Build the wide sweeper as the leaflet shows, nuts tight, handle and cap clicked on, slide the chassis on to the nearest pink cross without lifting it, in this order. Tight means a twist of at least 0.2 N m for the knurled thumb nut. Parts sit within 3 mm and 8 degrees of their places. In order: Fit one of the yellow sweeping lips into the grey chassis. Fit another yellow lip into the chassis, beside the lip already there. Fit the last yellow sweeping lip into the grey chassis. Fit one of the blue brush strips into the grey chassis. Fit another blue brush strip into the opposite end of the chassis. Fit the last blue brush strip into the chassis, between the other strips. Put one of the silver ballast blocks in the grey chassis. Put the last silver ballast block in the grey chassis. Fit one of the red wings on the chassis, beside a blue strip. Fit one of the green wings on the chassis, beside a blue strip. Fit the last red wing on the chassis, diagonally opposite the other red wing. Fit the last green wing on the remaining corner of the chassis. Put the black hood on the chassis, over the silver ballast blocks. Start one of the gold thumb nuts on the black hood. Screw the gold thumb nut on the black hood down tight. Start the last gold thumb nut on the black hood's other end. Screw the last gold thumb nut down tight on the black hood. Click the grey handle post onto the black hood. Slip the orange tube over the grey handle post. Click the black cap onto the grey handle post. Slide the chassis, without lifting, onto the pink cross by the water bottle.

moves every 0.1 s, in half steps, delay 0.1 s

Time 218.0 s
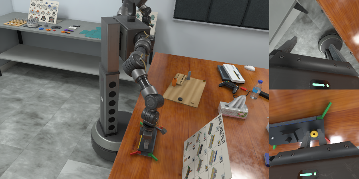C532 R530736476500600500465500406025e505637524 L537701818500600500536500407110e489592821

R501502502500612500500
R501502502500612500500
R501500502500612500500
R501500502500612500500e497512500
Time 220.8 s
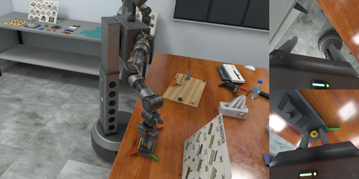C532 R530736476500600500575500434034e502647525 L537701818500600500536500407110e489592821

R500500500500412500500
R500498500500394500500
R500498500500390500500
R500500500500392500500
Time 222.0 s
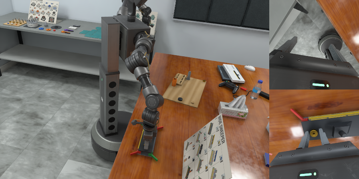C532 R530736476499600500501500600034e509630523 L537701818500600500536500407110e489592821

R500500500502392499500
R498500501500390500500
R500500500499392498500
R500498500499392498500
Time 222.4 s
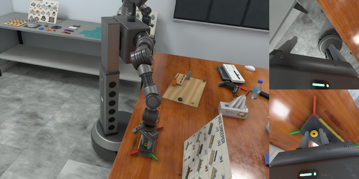C532 R530736476500600500420500560034e516623523 L537701818500600500536500407110e489592821

R500498500500390500500
R500500500500390500500
R500500500500390500500
R500500500500392500500
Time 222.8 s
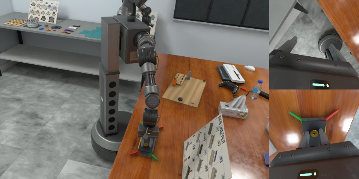C532 R530736476500600500402500482034e524620523 L537701818500600500536500407110e489592821

R500500500500390500500
R500500500500390500500
R500500500500390500500e521500501
R500500500502390499500e508500501
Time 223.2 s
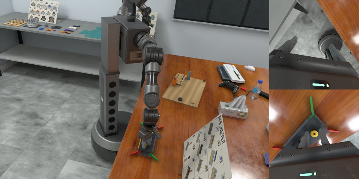C532 R530736476499600500446500416034e531620523 L537701818500600500536500407110e489592821

R500500500502396499500e500502500
R497500500500434500500
R500500500
hold
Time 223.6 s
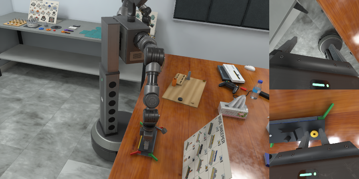C532 R530736476499600500493500400034e531620523 L537701818500600500536500407110e489592821

R501500502500500500466
R500500500
hold
hold
hold
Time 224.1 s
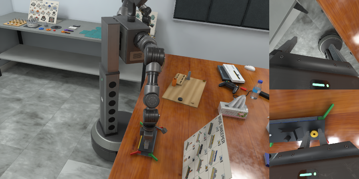C532 R530736476499600500493500400025e531620523 L537701818500600500536500407110e489592821

hold
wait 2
R500500500499546498500
R500500500499592498500
R500500500500610500500
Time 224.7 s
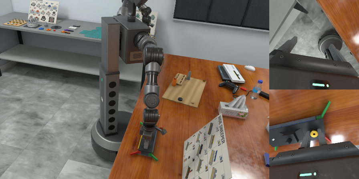C532 R530736476500600500461500408025e528620523 L537701818500600500536500407110e489592821

R500500500500610500500
R500500500500610500500
R501500502500608500500
R501500502500610500500
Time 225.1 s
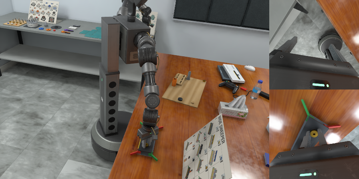C532 R530736476500600500406500466025e521621523 L537701818500600500536500407110e489592821

R500500500500610500500
R500500500500608500500
R500500500500610500500
R500500500500608500500
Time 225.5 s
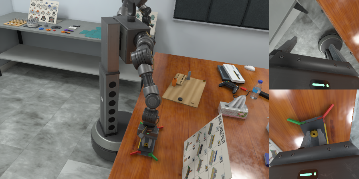C532 R530736476500600500407500537025e516624523 L537701818500600500536500407110e489592821

R500500500500608500500
R500500500500610500500
R502500499500608500500
R502500499500610500500
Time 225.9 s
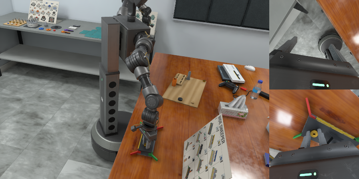C532 R530736476500600500473500596025e509631524 L537701818500600500536500407110e489592821

R500500500500610500500
R500500500500610500500
R500500500500610500500
R500500500499608498500
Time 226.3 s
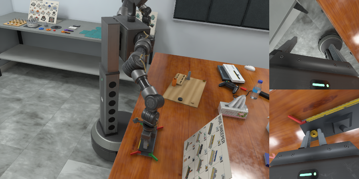C532 R530736476500600500543500590025e506636524 L537701818500600500536500407110e489592821

R500500500499608498500
R500500500500608500500
R500500500500610500500e499518498
R500500500500610500500e500506500
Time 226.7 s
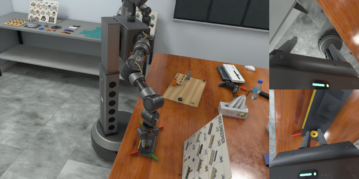C532 R530737476500600500595500530025e503643525 L537701818500600500536500407110e489592821

R500500500500608500500
R500500500500610500500
R500500500500604500510
R501500502500564500500
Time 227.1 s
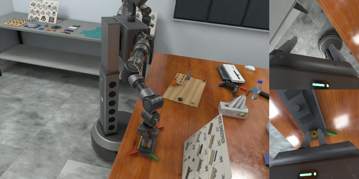C532 R530737476500600500587500451025e502646525 L537701818500600500536500407110e489592821

R501500502500524500500
hold
R500500500500492500500
R499500498500452500500
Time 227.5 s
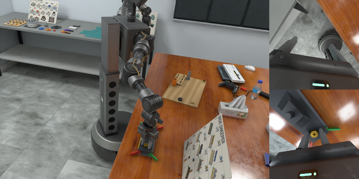C532 R530737476500600500577500436035e502649526 L537701818500600500536500407110e489592821

R502500499500412500500
R502500499500392500500
R500500500500390500500
R500498500500388500500
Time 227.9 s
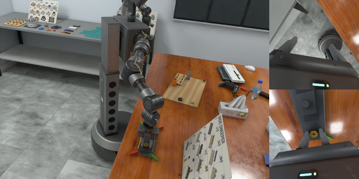C532 R530737476500600500600500494035e503645525 L537701818500600500536500407110e489592821

R500498500500390500500
R500500500500392500500
R500500500500388500500e515462496
R500500500500388500500
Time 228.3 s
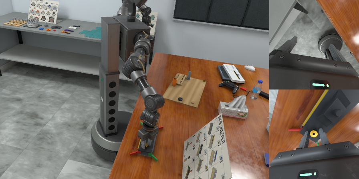C532 R530737476500600500564500577035e506636524 L537701818500600500536500407110e489592821

R498500501500390500500
R500500500500390500500
R500498500500390500500
R500498500500390500500
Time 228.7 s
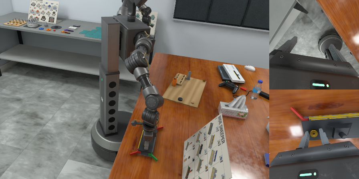C532 R530737476500600500497500600035e509631523 L537701818500600500536500407110e489592821

R500500500500390500500
R500500500500390500500
R500500500500388500500
R500500500500390500500
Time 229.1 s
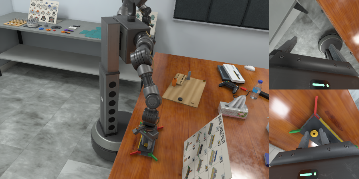C532 R530737476500600500418500557035e516624523 L537701818500600500536500407110e489592821

R500500500500392500500
R500500500500390500500
R500500500502390499500
R500498500502392499500
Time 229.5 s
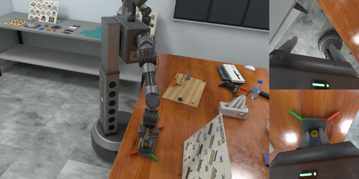C532 R530737476500600500401500487035e522621523 L537701818500600500536500407110e489592821

R500498500499392498500
R498500501499390498500
R498500501500390500500e523500500
R500500500500390500500e507502499
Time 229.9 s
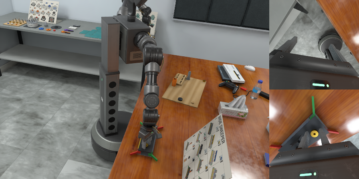C532 R530737476500600500442500419035e529620523 L537701818500600500536500407110e489592821

R500500497500398500500e496500501
R499500498500436500500
hold
hold
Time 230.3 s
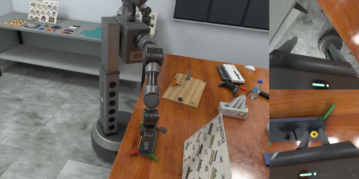C532 R530737476500600500497500400035e530620523 L537701818500600500536500407110e489592821

R501500502500500500466
hold
R500498500
hold
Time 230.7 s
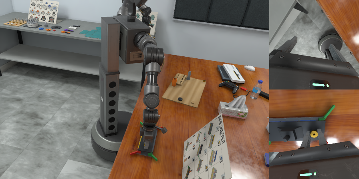C532 R530737476500600500497500400024e530620523 L537701818500600500536500407110e489592821

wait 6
R500498500500546500500
R500498500500592500500
R500498500500610500500
R500498500499610498500
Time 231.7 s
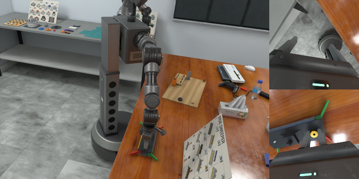C532 R530737476499600500464500407024e527620523 L537701818500600500536500407110e489592821

R500498500499612498500
R500498500500612500500
R500498500500610500500
R501498502500610500500
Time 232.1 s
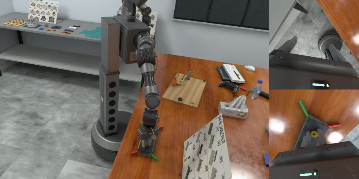C532 R530737476500600500407500464024e520622523 L537701818500600500536500407110e489592821

R501498502500610500500
R500498500500612500500
R500498500500610500500
R500498500500610500500
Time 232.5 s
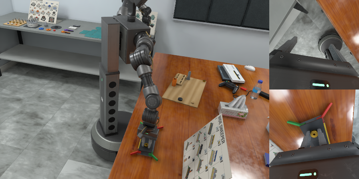C532 R530737476500600500415500553024e512627523 L537701818500600500536500407110e489592821

R500498500500610500500
R500498500500610500500
R500498500500612500500
R500498500500610500500
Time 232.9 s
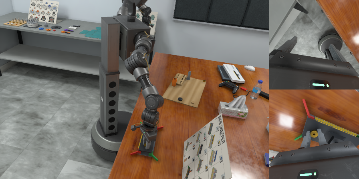C532 R530737476500600500472500596024e508632524 L537701818500600500536500407110e489592821

R500498500500612500500
R500498500500612500500
R500498500499610498500
R500498500500610500500
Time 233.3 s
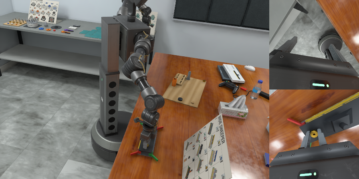C532 R530737476500600500552500585024e505639524 L537701818500600500536500407110e489592821

R500498500500610500500e494522505
R501498502500612500500e497508503
R501498502500610500500e500498500
R500498500500608500500
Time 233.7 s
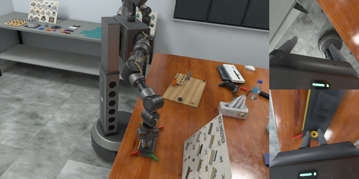C532 R530737476500600500598500519024e503644525 L537701818500600500536500407110e489592821

R500498500500610500500
R500498500500604500510
R500498500500564500500
R501498502500524500500
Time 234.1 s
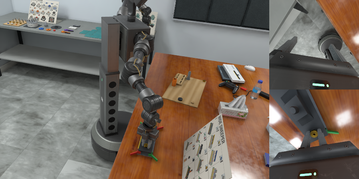C532 R530737476500600500582500443025e502648525 L537701818500600500536500407110e489592821

hold
R500500500500492500500
R500500500500454500500
R500500500500412500500e503470497
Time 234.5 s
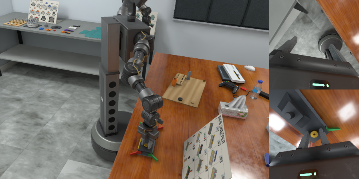C532 R530737476500600500577500436034e502648525 L537701818500600500536500407110e489592821

R500500500500392500500
R498498501500390500500
R500498500500390500500
R500500500500388500500
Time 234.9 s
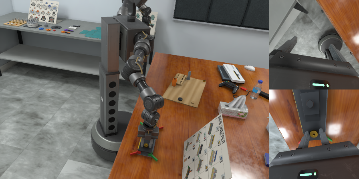C532 R530737476500600500600500502034e504642525 L537701818500600500536500407110e489592821

R500500500500390500500
R500500500500392500500
R500500500500392500500
R500500500500390500500
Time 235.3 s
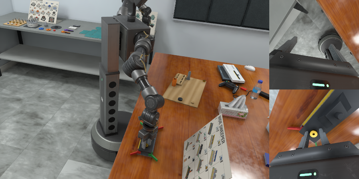C532 R530737476500600500566500575034e506635524 L537701818500600500536500407110e489592821

R500498500500388500500
R498498501500388500500
R500500500499392498500
R500500500499392498500
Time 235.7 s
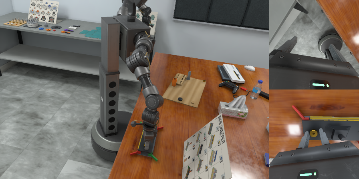C532 R530737476500600500479500598034e512627523 L537701818500600500536500407110e489592821

R500500500500390500500
R500500500500390500500
R500500500500390500500
R500500500500390500500
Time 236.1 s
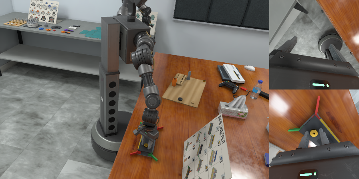C532 R530737476500600500420500559034e517624523 L537701818500600500536500407110e489592821

R500500500500390500500
R500498500500390500500
R500498500500390500500
R500500500500388500500
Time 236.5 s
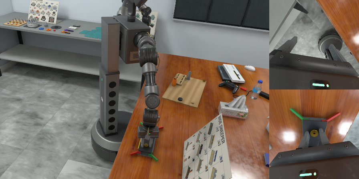C532 R530737476500600500402500481034e524620523 L537701818500600500536500407110e489592821

R500500500502390499500
R500500500502390499500e511500501
R500500500499390498500e497498500
R500500500499398498500e497498500
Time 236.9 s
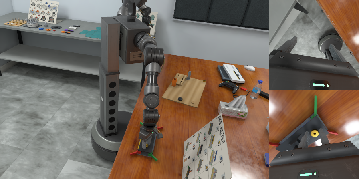C532 R530737476499600501448500415034e531620523 L537701818500600500536500407110e489592821

R497500500500436500500
R500500500
R500498500500496500500
R500500500500500500466
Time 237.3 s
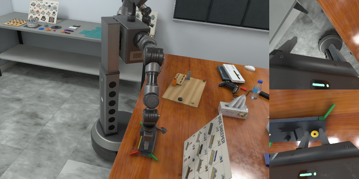C532 R530737476500600500494500400034e531620523 L537701818500600500536500407110e489592821

hold
hold
hold
hold
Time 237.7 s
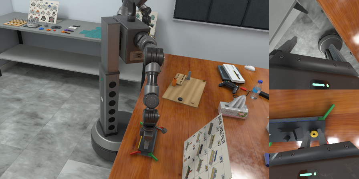C532 R530737476500600500494500400024e531620523 L537701818500600500536500407110e489592821

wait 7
R500502500500546500500
R500502500500592500500
R500502500500610500500
R501502502500610500500
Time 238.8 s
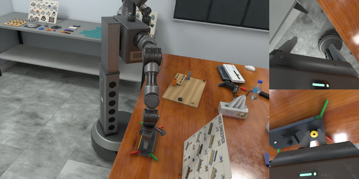C532 R530737476500600500462500407024e528620523 L537701818500600500536500407110e489592821

R501502502500610500500
R501502502500610500500
R501502502500610500500
R501502502500610500500e460522501
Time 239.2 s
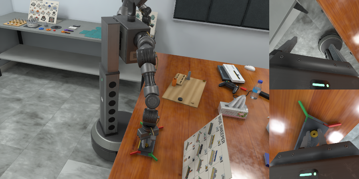C532 R530737476500600500406500465024e520622523 L537701818500600500536500407110e489592821

R501502502500612500500
R503502500500610500500
R503502500500610500500
R503502500500610500500
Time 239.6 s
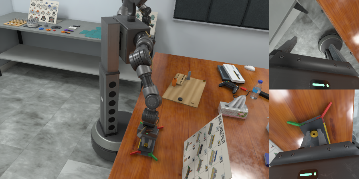C532 R530737476500600500416500555024e511628523 L537701818500600500536500407110e489592821

R502502499500608500500
R502502499500612500500
R502502499499610498500
R502502499499610498500
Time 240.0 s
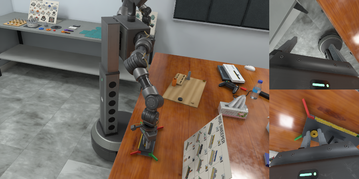C532 R530737476500600500473500596024e508633524 L537701818500600500536500407110e489592821

R502502499500610500500
R502502499500610500500
R502502499500612500500
R502502499499610498500
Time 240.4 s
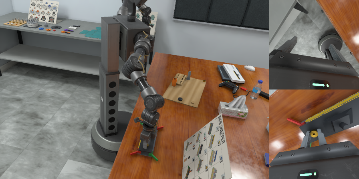C532 R530737476500600500553500585024e504640524 L537701818500600500536500407110e489592821

R500502500499610498500e490522503
R500502500500610500500e500506500
R499502498500610500500
R499502498500612500500e498512501
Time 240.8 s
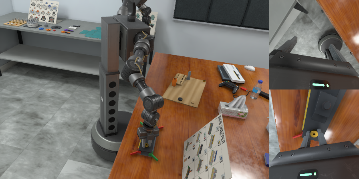C532 R530737476500600500600500509024e503645525 L537701818500600500536500407110e489592821

R499502498500612500500
R500502500500604500510
R500502500500566500500
hold
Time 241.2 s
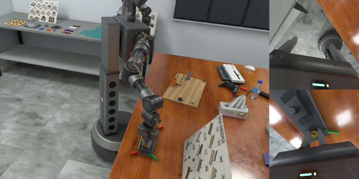C532 R530737476500600500581500442030e502648525 L537701818500600500536500407110e489592821

hold
R500498500500492500500
R500498500500454500500e502478499
R500500500500412500500
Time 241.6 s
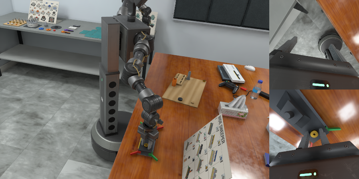C532 R530737476500600500577500436034e502649525 L537701818500600500536500407110e489592821

R500500500500394500500
R502498499500390500500
R500498500500390500500
R500498500500390500500
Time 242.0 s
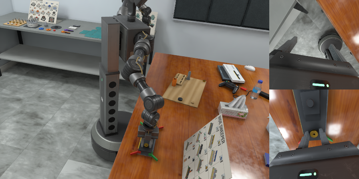C532 R530737476500600500600500502034e504642524 L537701818500600500536500407110e489592821

R500498500500390500500
R500500500500388500500
R499500498500388500500
R500498500500390500500
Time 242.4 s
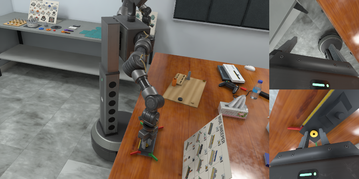C532 R530737476500600500565500576034e506635524 L537701818500600500536500407110e489592821

R500498500500390500500
R498500501500390500500
R500500500500390500500
R500498500500390500500
